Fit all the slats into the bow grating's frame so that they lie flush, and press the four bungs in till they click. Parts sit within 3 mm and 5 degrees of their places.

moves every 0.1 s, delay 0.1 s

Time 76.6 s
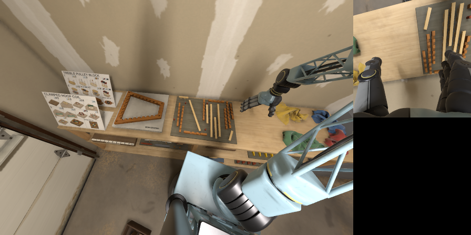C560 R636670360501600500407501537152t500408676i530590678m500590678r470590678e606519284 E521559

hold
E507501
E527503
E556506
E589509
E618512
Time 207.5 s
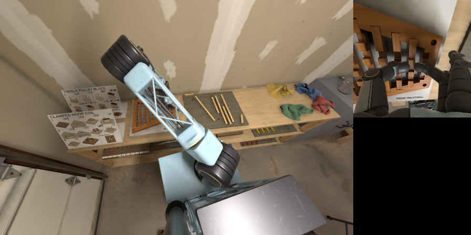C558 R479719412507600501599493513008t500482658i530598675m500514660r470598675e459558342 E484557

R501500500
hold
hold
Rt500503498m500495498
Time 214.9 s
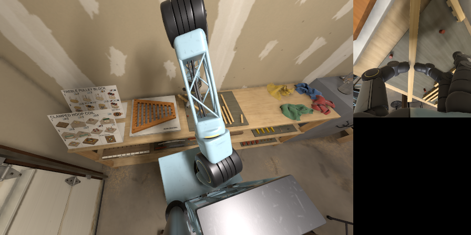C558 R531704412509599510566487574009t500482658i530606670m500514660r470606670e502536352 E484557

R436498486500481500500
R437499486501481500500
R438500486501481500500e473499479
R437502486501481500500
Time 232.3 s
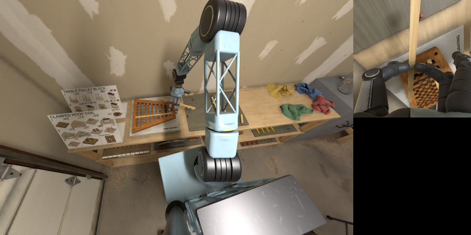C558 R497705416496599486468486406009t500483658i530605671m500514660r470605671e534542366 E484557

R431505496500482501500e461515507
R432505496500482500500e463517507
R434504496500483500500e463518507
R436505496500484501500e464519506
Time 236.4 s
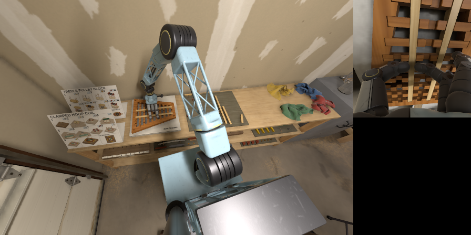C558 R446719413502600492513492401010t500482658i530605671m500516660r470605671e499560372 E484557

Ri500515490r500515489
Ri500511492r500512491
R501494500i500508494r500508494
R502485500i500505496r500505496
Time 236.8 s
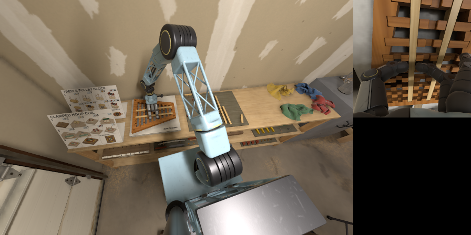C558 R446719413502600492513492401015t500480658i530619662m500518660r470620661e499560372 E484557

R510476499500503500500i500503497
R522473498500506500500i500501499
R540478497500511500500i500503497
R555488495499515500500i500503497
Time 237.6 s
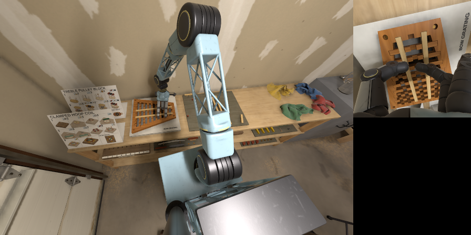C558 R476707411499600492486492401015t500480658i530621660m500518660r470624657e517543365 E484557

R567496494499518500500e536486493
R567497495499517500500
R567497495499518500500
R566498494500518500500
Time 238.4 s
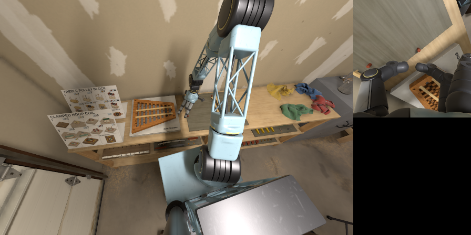C558 R531705405494600493438491422015t500480658i530621660m500518660r470624657e548534358 E484557

R566501494499518499500
R567502494500517500500
R568503495500517500500
R567504494500518500500
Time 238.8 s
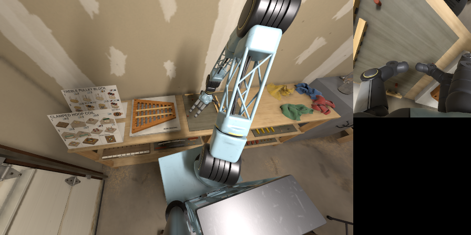C558 R559706402492600494420490440015t500480658i530621660m500518660r470624657e563534354 E484557

R566504494500518500500
R566505494500518500500e532508493
R566505494500517500500
R563505495500517500500
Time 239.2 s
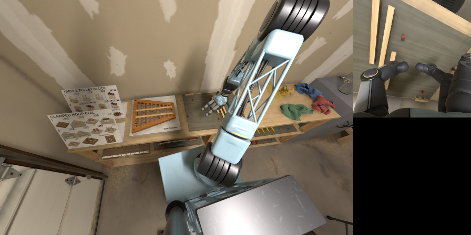C558 R587707399490599496408489463015t500480658i530621660m500518660r470624657e579537350 E484557

R555509495500515500500
R544514496500512499500
R528521498500507499500
R514525498500504499500
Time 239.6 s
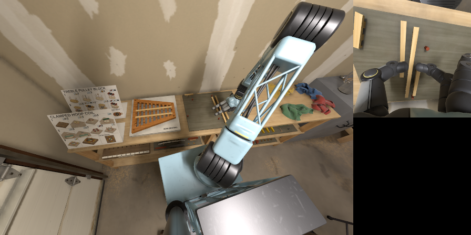C558 R609711397489599498402489484015t500480658i530621660m500518660r470624657e591542348 E484557

R505523499
R501516500
R499508500
hold
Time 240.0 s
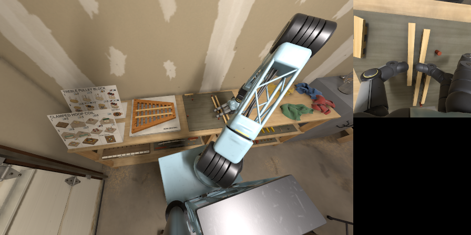C558 R614720396489599498401489487015t500480658i530621660m500518660r470624657e596548352 E484557

hold
R499500500
hold
hold
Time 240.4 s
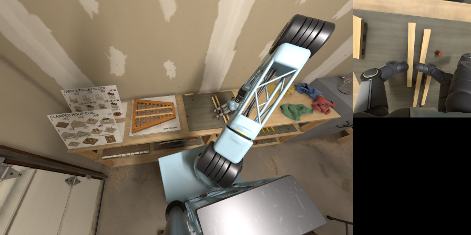C558 R614721397490599498401490487015t500480658i530621660m500518660r470624657e596549352 E484557

hold
R500504501
R501508502
R501511502500500501500
R501511502
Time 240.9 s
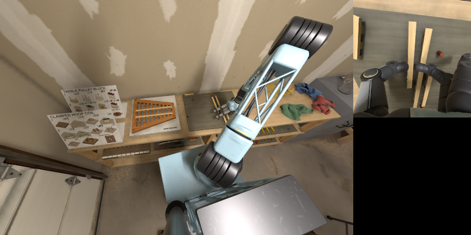C558 R614723397490599498401490487015t500480658i530621660m500518660r470624657e597550353 E484557

R501509501
R500507500
hold
hold
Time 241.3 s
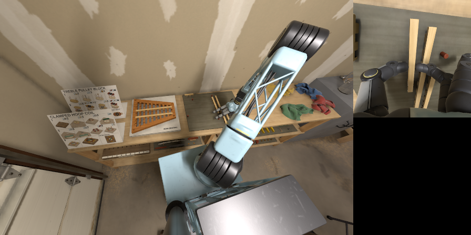C558 R614726397489599498401489487015t500480658i530621660m500518660r470624657e599553355 E484557

Rt500502500i500503497m500499501
Rt500505500m500495500
hold
Rt500505500i500504496m500495500
Rt500500499i500504496m500498499
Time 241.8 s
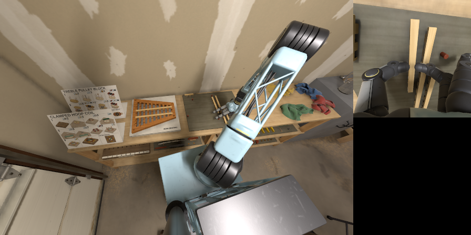C558 R614726397489599498401489487010t500482658i530620661m500515660r470624657e599554355 E484557

Rt500501498i500501499m500496497r500497502
Ri500498501r500494505
Rt500503498i500497502m500495498r500493506
Rt500503499i500497502m500496499r500492506
Rr500492506
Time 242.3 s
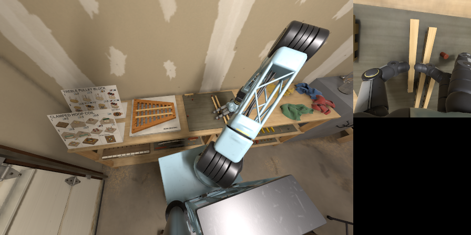C558 R614726397489599498401489487009t500482658i530615665m500515660r470620661e599554355 E484557

hold
R500499500i500503497r500494504
R500493500
R500485500e492488495
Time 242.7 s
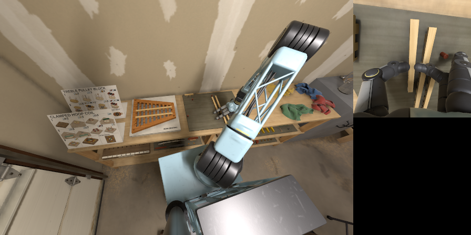C558 R614726397489599498401489487009t500483658i530610669m500515660r470612667e599553354 E484557

R499473500r500497502e488479490
R495464500500501500500e485473486
R484463499500504500500e479471485
R471468497500508500500e473472488
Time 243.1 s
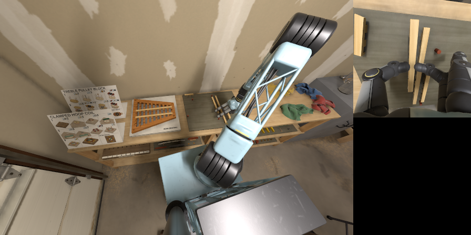C558 R613716397489599498401489488009t500483658i530608670m500515660r470607670e595546350 E484557

R454479497500512500500e467476494
R441488496500514501500e464481500
R433495494499516501500
R433496494499517501500
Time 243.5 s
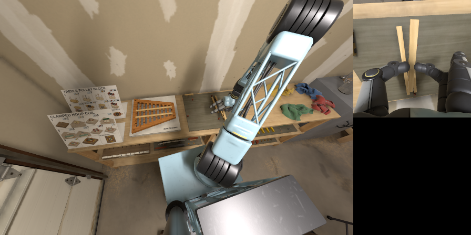C558 R596707396489599501401489503009t500483658i530608670m500515660r470607671e581536348 E484557

R433496493500516501500
R433496494500516501500
R433497494500516501500
R432497494500516501500
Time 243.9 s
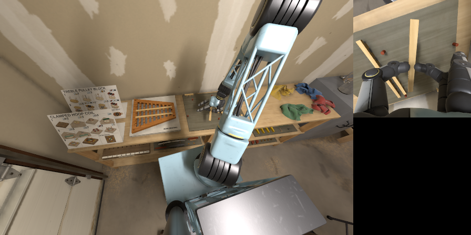C558 R564705394489599504405488530009t500483658i530608670m500515660r470607671e560529349 E484557

R434497493500516501500
R435497494500516501500
R436499494500516501500
R436499495500515501500e462497498
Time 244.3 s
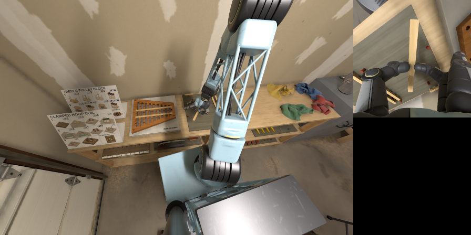C558 R540704392489599507414487549009t500483658i530608670m500515660r470607671e547527349 E484557

R438499494500515501500e465498497
R440499494500515501500e464499497
R443500495500514501500e461500496
R445500495500513500500e460501495
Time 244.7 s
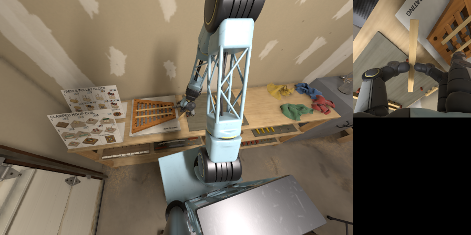C558 R511704390490599509429486569009t500483658i530608670m500515660r470607671e525526348 E484557

R448501495501513500500e460502493
R448501495501513501500e458503492
R448502495500513501500e457505490
R450502496500512500500e458505489
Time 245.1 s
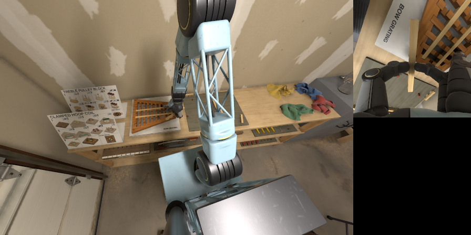C558 R490704388492599512442485580009t500483658i530608670m500515660r470607671e508527344 E484557

R450503495501512500500e457507487
R449503495501513500500e457508486
R446503495501513501500e457509484
R444504495501514501500e457511483
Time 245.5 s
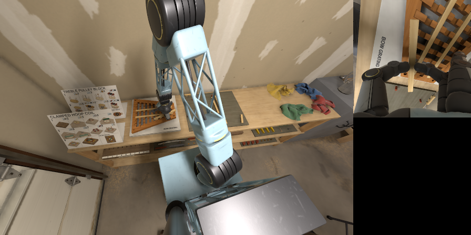C558 R471706387493599513456485588009t500483658i530608670m500515660r470607671e494530340 E484557

R442504494501514500500e458513483
R441504494501515500500e460514483
R444505495501514500500
R454509496501512500500
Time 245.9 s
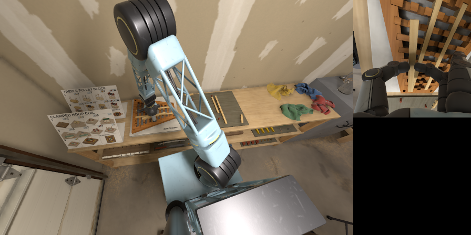C558 R447707385496599515475484595009t500483658i530608670m500515660r470607671e477535333 E484557

R467512497500508500500
R484514499500504501500
R495512500
hold
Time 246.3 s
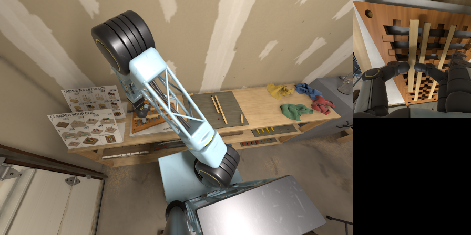C558 R433713384498599516487484598009t500483658i530608670m500515660r470607671e464542330 E484557

hold
R501500500
hold
hold
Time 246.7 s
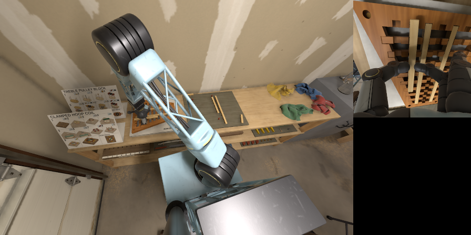C558 R432714384497599516487484598009t500483658i530608670m500515660r470607671e464543330 E484557

hold
hold
R501501501501501500500t500502499m500495497r500499500
R501503502502501500500
R501505502
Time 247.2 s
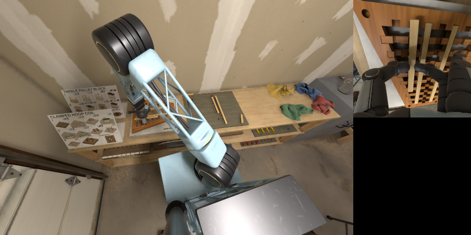C558 R433714384497599517488483598009t500483658i530608670m500515660r470606671e463543330 E484557

R501505501
R501504501
R501504500
R500504500
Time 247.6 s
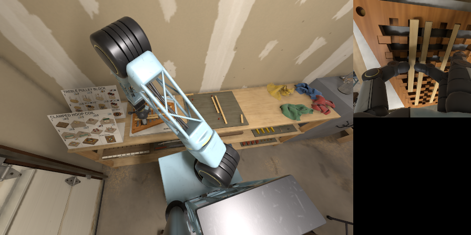C558 R433716385498598518488482598009t500483658i530608670m500514660r470606671e462544330 E484557

R500504500
R500503500
R500503499
R501502499
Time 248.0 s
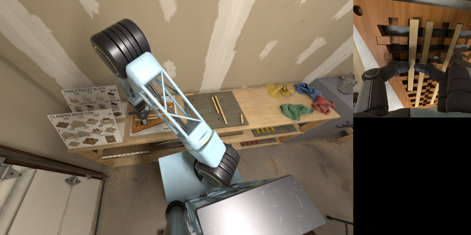C558 R433718385498598518488482598009t500482658i530608670m500514660r470606671e461545330 E484557

R501502499499500500500
R500503500495500500500
R500503502492500499500
hold
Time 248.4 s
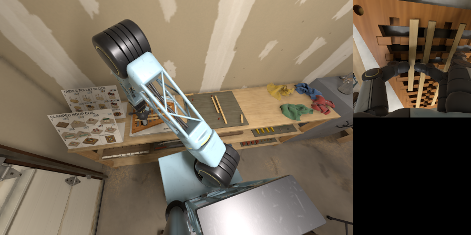C558 R433719385498599515488484598009t500482658i530608670m500514660r470606671e462546333 E484557

R500501500
Ri500506496m500497499
Rr500501500
Rt500502499i500504497m500498499
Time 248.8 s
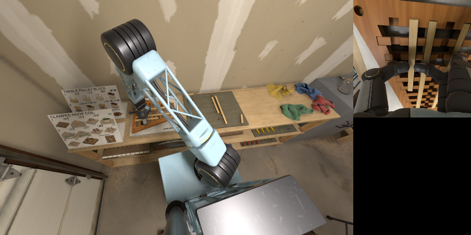C558 R433719385499599511488489599009t500482658i530608670m500514660r470606670e464547337 E484557

Rt500501500i500498501m500499500r500499500
Rt500499500i500496503m500500499r500499500
Rm500501500
Rt500498500m500502500
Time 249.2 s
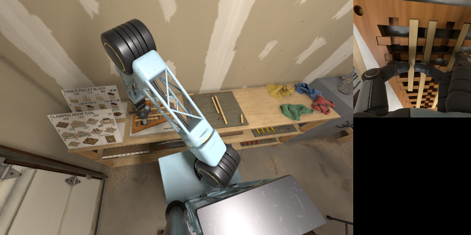C558 R433719385499599511488489599009t500482658i530610669m500514660r470606670e464547337 E484557

Rt500498500
Rt500497500m500503500
Rt500496500m500502500
hold
hold
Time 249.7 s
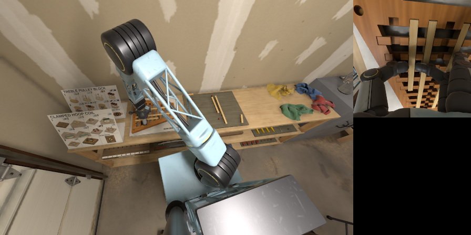C558 R433719385499599510488489599014t500480658i530609670m500517660r470606670e464547337 E484557

R500498500
R501490500
R504482501500499500500t500501500i500503498r500503498
R515475503500496500500i500509493r500510493
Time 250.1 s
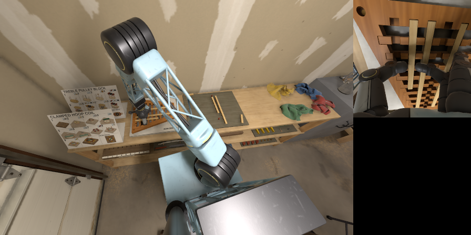C558 R433717385499599510488489599016t500478658i530608670m500517660r470606670e465546336 E484557

R528474506500493500500i500508494m500501500r500512492
R544481510500489500500t500501500r500511492
R554491511499486500500i500505496r500508494
R560496513499485500500i500505496m500501500r500507495e543488520
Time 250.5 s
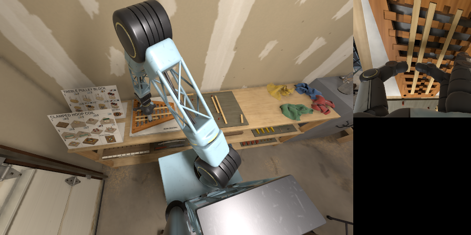C558 R447708387497599511475489596016t500479658i530614666m500518660r470618662e476537337 E484557

R562496513500484500500i500505496r500505496e541489516
R563496512500484500500i500505496e540490514
R563496513500484500500i500505496e541492514
R562497513499484500500i500505496r500502498e542494514
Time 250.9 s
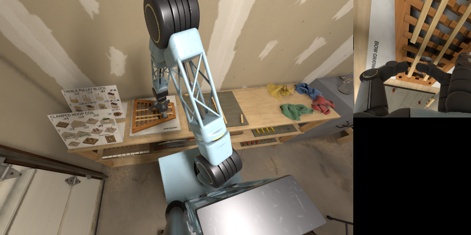C558 R472706392495599510454489588016t500479658i530616664m500519660r470621660e494532344 E484557

R561497513500484500500i500505496r500503497e542495513
R561497513500484500500i500505495r500503497e542496512
R562498513500484500500i500505496e541498510
R562499513500484500500i500504496r500503497e539499509
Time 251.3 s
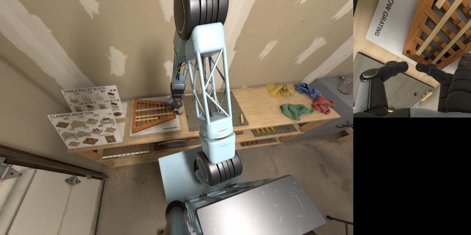C558 R498705397493599508435489575016t500479658i530621661m500519660r470619662e512530349 E484557

R561499512500484500500i500503497r500503497e536500508
R561499513500484499500i500505496r500503497e533501507
R560500513500484499500i500503497r500503497e534503507
R559500512500484500500e539504507
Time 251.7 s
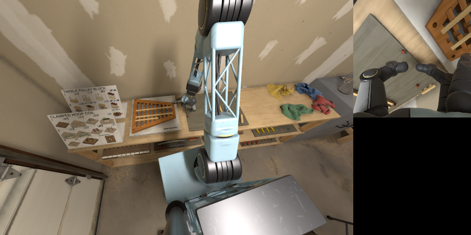C558 R523705402492599506420490559016t500479658i530621660m500519660r470617664e528530352 E484557

R560500512500484500500i500504496r500505496
R561502512500484500500i500503497
R562503514501484500500
R565503514501484500500r500505496
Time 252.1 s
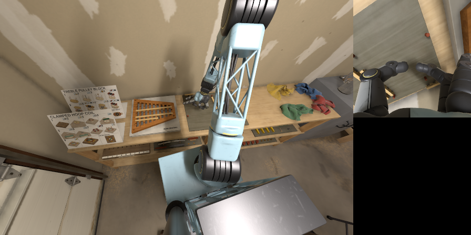C558 R549705407490599504408489538016t500479658i530620661m500519660r470620662e546532355 E484557

R567504514500483500500i500503497r500504496
R567504514500483500500e542515503
R567505514501483500500i500503497r500504496
R567505513501483499500i500503497r500503497
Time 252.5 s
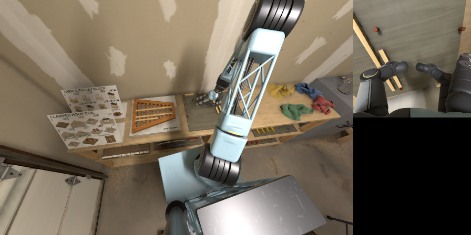C558 R576707412489599501402489514016t500479658i530619662m500519660r470621661e566537356 E484557

R561508512501485499500i500503497
R550512511500487500500i500503497
R535518508500491500500r500503497
R521524504501495499500
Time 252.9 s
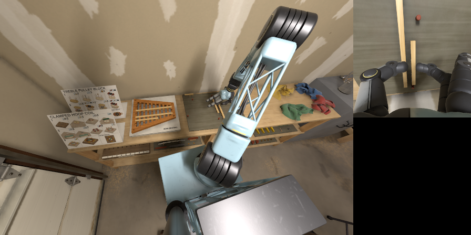C558 R601712417489599499401489492016t500479658i530616664m500519660r470620661e586548358 E484557

R508525501501498499500r500503497
R502520500i500506495r500503497
R500512500r500503497
Rr500507494
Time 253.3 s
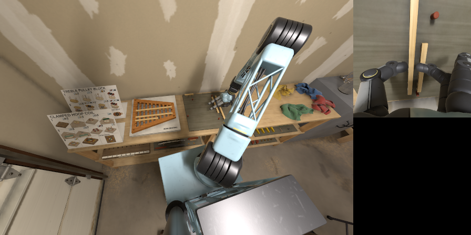C558 R604720417489599499401489490016t500479658i530617664m500519660r470618663e589553360 E484557

Ri500505496
Ri500505496r500507494
Ri500505496
Ri500504496
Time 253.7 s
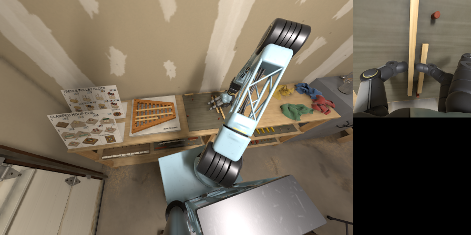C558 R604721417490599499401490490016t500479658i530621660m500519660r470624658e589554361 E484557

R500500500
hold
hold
R499504499
R499508498
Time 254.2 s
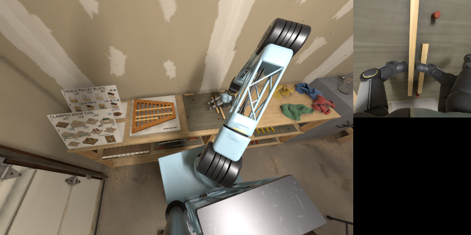C558 R604721417490599499401490490016t500479658i530624657m500519660r470625657e589554361 E484557

R499511498499499500500
R500511499
R499509499
R500507499e499504504
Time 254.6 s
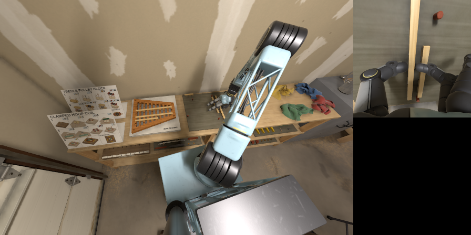C558 R603725417490599499401489489016t500479658i530624657m500519660r470625657e590556363 E484557

Re498502503
R500501500
hold
Rt500502500m500499501
Rt500505500m500496501
Rt500505500
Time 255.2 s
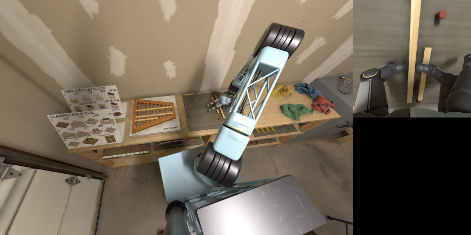C558 R603726416489599499401489489015t500480658i530624657m500518660r470625657e590558364 E484557

Rt500505500m500495500
Rt500499499m500499499
Rt500501499i500497503m500496498r500498502
Rt500501498i500493506r500494505
Ri500493506m500496498r500492506
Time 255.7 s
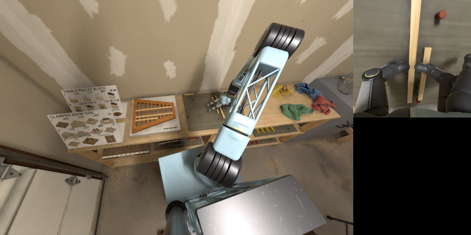C558 R603726416490599499401489489010t500482658i530624657m500515660r470624657e590558364 E484557

Rt500502499i500492506r500493506
Ri500492506r500492506
Ri500492506r500492506
R500499500i500492505r500496503
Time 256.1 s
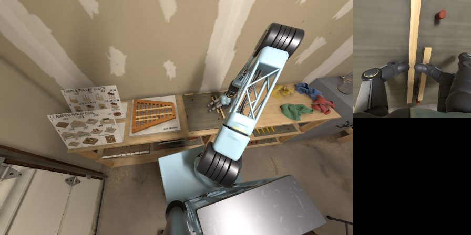C558 R603727416490599499401489489009t500482658i530615665m500515659r470616664e590558364 E484557

R500493500m500497499r500497502
R500484500
R498472500i500498501m500497499
R495464499500501500500
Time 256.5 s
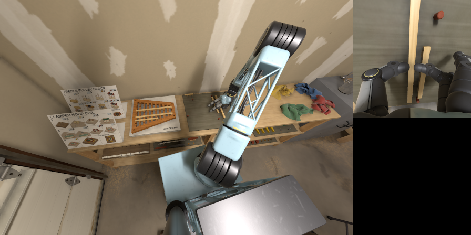C558 R603724416490599499401490489009t500482658i530607670m500514659r470610668e589555362 E484557

R485463499500505500500r500499501
R471468497500509501500
R453479497499513501500
R440488495499516501500t500503499i500499501r500502499e458481500
